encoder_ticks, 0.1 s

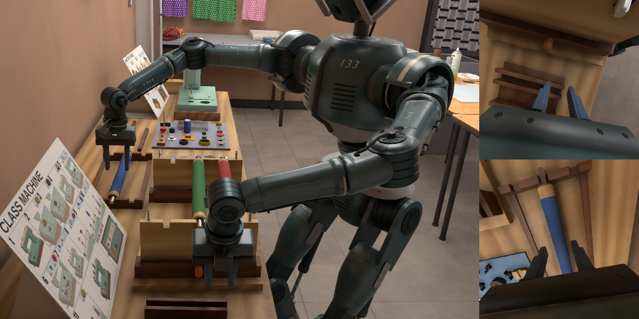R joints 90 55 -114 68 -81 68 -50, 518 -443 81, 0 -1 -100, 87 -49 0, 46. L joints 80 31 -95 59 -77 77 -94, 559 200 83, -13 -23 -97, -87 49 0, 32. Torso joints 392. Base. Camera 1001 857 651, -54 -76 -37, -82 57 5
3071,2679,752,2821,1127,2823,1482,46,2954,2400,962,2724,1174,2921,982,32,392,0,0,2048

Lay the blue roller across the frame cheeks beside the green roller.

3030,2663,754,2794,1129,2787,1472,46,2954,2400,962,2724,1174,2921,983,32,392,0,0,2048
